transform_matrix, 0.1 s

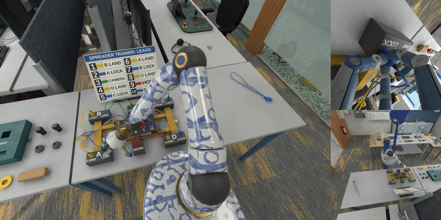R 336 354 868, -4 65 -76, -7 75 66, 3, tips 0 -4 142, 12 5 145, -11 5 146. Base. Camera 10 134 1584, 57 -13 -81, -23 -97 0
matrix: -0.997 -0.069 -0.040 0.336 -0.078 0.752 0.654 0.354 -0.015 0.655 -0.755 0.868; gripper: 0.003; thumb: 0.000 -0.004 0.142; index: 0.012 0.005 0.145; middle: -0.011 0.005 0.146
base: 0.000 0.000 0.000

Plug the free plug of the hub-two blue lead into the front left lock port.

matrix: -0.997 -0.068 -0.041 0.336 -0.078 0.754 0.652 0.355 -0.014 0.653 -0.757 0.871; gripper: 0.006; thumb: 0.000 0.006 0.136; index: -0.012 -0.007 0.130; middle: 0.013 -0.007 0.130
